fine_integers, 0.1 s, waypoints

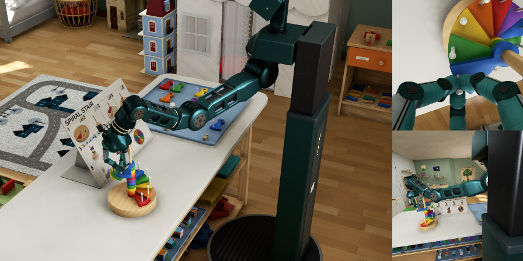R 386 544 209, 0 -7 -100, -76 -64 4, 0, tips 0 -6 152, 7 4 151, -7 4 152. Base. Camera -529 1862 1327, 37 -77 -52, -90 -43 1
38553,54404,20903,27920,-12962,534,0,0,-601,15153,746,431,15132,-729,421,15151,0,0,0

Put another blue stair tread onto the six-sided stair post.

38609,54404,20928,27923,-12963,533,0,0,-532,15097,536,325,15029,-510,310,15048,-3,-1,-4
